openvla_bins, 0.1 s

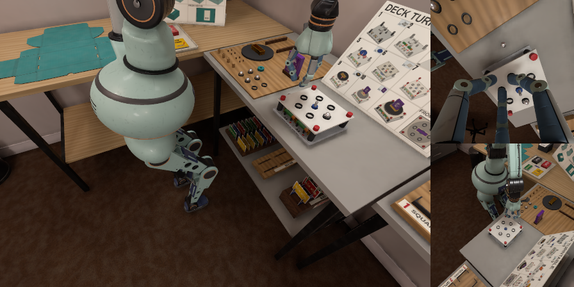R 267 -201 643, 0 65 76, 84 42 -35, 23, tips 0 -19 146, 17 10 147, -17 10 147. Base. Camera 1278, 2 -64 -77

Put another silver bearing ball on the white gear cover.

129 124 134 127 138 140 41 128 128 128 128 128 128 128 128 128 128 128 128
